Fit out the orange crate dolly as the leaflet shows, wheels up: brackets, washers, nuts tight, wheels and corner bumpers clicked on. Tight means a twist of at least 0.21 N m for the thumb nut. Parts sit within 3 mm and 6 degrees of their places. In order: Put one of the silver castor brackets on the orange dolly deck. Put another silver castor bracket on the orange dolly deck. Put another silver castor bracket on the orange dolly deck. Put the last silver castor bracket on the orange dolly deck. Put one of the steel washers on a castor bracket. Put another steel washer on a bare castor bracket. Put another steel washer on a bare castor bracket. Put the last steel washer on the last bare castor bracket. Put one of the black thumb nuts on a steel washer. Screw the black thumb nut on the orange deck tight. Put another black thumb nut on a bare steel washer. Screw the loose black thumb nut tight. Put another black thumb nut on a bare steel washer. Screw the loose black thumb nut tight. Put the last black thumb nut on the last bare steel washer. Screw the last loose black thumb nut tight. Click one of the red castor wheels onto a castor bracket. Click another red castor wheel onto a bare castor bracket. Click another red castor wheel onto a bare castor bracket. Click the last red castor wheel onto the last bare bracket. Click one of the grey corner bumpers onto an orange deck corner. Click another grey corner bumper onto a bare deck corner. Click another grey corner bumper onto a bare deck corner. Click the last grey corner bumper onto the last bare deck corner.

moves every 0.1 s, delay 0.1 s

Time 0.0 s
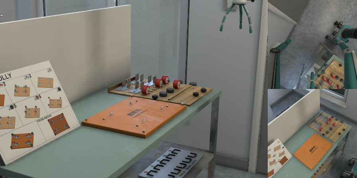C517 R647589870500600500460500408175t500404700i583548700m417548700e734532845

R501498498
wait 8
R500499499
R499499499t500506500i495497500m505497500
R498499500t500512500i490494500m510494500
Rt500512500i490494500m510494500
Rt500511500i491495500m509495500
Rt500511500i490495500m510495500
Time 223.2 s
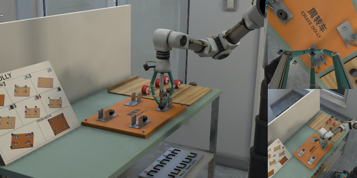C517 R530649703499600500518500598016t500486699i511507699m486509700e602595757

Ri507506503m505495498
R501506499500506499500i508506503
hold
R501505499m505495498
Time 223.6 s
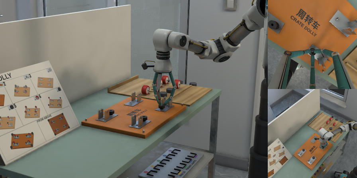C517 R531649703500600501536499593016t500486699i512507699m487509700e602598755

R501504499
R501500499m505494498
R501495499500497500500i508507504
R501494499500477500500
R500495499500453500500m503497499e496478518
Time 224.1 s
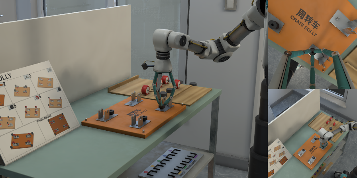C517 R531649703500600501536499593016t500486699i513508700m488507699e602598755

R501496499500434500500i497496498m497503501e492464526
R501497500500425500500i494494497e492462526
R502498500500421499500i494495497m497503501
R501499499499420499500
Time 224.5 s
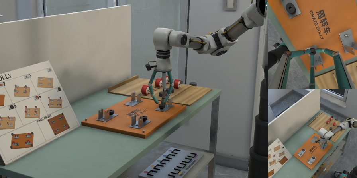C517 R531648703499600501467499594017t500486699i515509700m489506699e599587762

R501499499500420499500
R501499499500420500500
R501499499500420500500e496478512
R501499499500420500500
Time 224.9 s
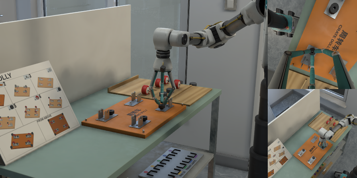C517 R531648703500600501410499544016t500486699i513508699m488507699e597582765

R501499499500420500500
R501499499500420499500
R501499499500420499500
R501499498500420500500
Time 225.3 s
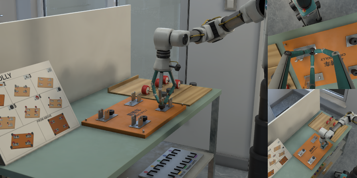C517 R531648703499600500409499459016t500486699i513508699m488507699e596576768

R500499499500419500500
R500499499500419500500
R501499499500419500500
R501499499500420500500
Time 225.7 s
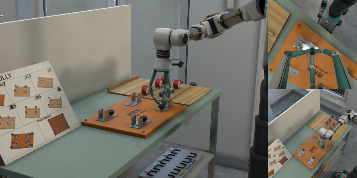C517 R531648703500600500474500403016t500486699i513508699m488507699e594571769

R501498499500420500500
R501499499500420500500
R500498499500420500500
R501499499500420500500
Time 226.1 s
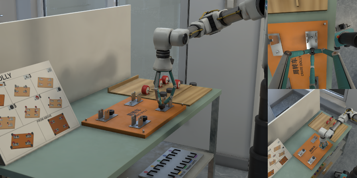C517 R531648703500600499558499419016t500486699i513508699m488507699e593567770

R500499498500420500500
R501499498500419500500
R501499498500419500500
R501499499500423500500e497485503
